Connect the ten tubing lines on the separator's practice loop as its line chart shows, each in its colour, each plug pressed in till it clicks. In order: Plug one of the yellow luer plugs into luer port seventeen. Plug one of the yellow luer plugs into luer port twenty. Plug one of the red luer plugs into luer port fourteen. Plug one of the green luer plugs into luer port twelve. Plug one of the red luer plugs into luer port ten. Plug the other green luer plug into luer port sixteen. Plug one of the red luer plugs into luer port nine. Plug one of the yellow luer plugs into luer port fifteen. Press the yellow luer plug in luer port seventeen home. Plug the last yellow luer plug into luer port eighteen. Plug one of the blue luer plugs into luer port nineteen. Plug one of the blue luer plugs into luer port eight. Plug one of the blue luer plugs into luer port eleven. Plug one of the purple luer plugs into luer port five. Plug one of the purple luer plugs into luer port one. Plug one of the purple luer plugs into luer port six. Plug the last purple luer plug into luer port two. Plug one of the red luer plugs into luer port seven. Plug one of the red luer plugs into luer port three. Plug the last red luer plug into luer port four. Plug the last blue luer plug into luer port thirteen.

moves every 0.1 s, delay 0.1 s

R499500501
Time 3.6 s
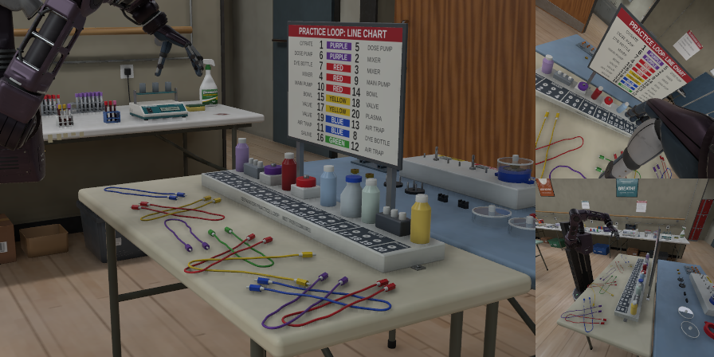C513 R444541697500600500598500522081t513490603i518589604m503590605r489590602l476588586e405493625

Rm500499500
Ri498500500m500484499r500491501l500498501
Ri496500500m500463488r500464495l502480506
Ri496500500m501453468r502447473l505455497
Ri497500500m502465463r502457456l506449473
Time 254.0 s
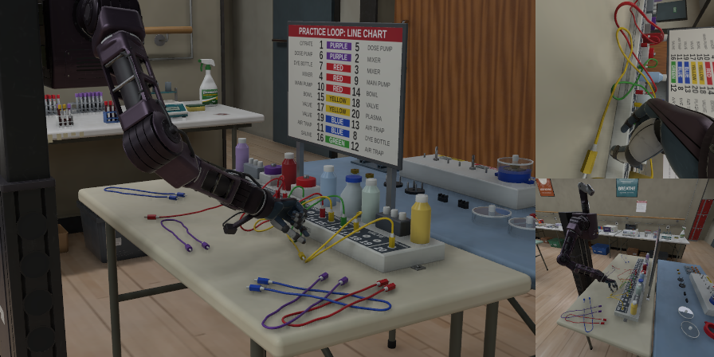C513 R519626635574566485527491596013t513521605i513557605m505537562r492534555l482533550e447563574

hold
hold
R500499501500503500500
R499499501500508500500
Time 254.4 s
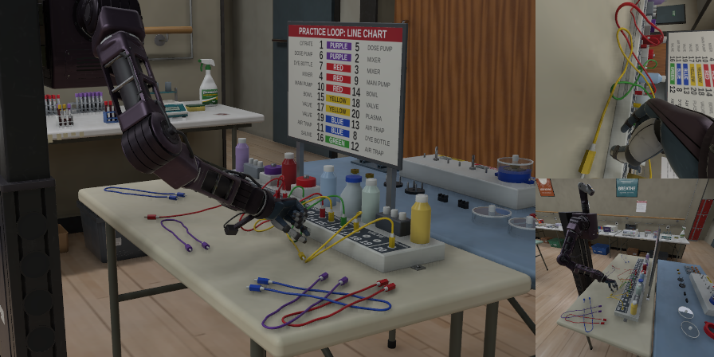C513 R519626635574566486526491596013t513521605i513557605m505537562r492534555l482533550e446563574

R498499501500517500500
R497499502499525500500
R498499502499531500500
R498499502499534500500
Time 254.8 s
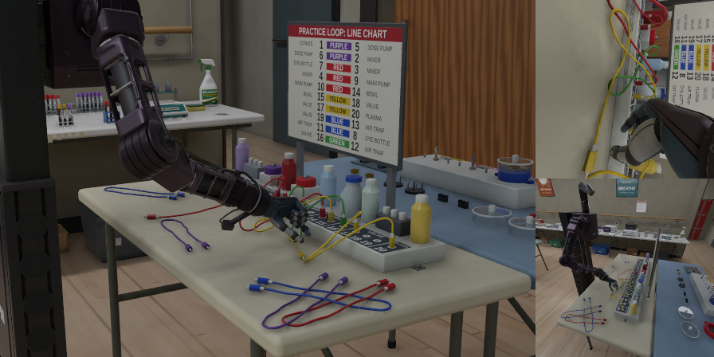C513 R518626634568566468550491586013t513521605i513557605m505537562r492534555l482533550e444567577

R498499502499535501500
R499500502499534501500
R500500502499534500500
R500500502499533500500e494516555
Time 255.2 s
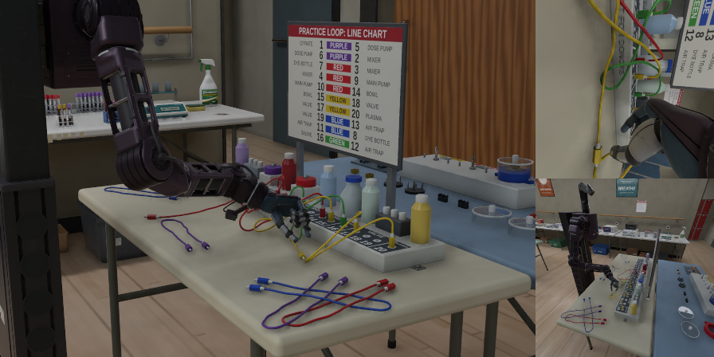C513 R517626634546566440583492555013t513521605i513557605m505537562r492534555l482533550e439577593

R499500501499528500500e493512552
R499501501499522500500e493508544
R499501500499514500500
R499500500500507500500
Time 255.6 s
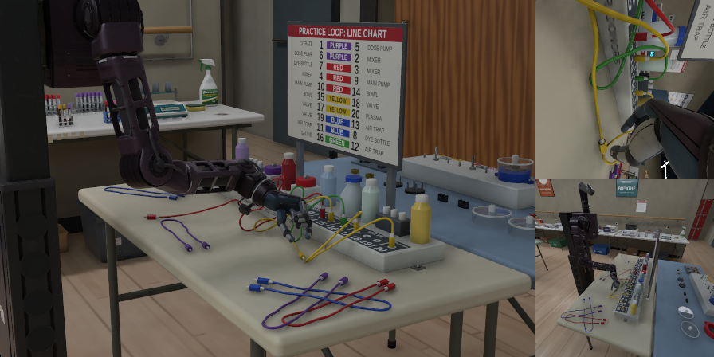C513 R516626633522566428597493522013t513521605i513557605m505537562r492534555l482533550e437582613

R499500500500503500500
hold
hold
hold
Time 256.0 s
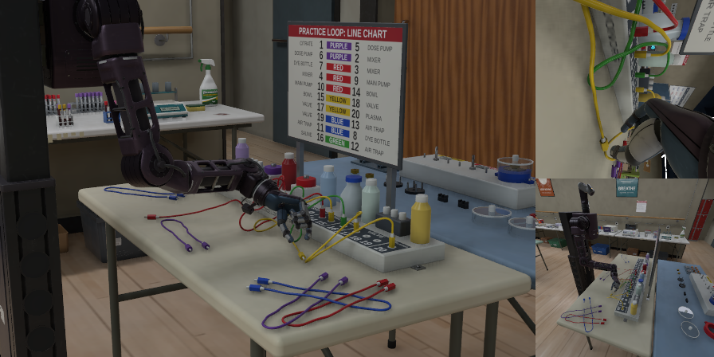C513 R516626633518566427598493518013t513521605i513557605m505537562r492534555l482533550e437582616

hold
R501502496
R502504492
R502508487499501500500
R502512486499502500500
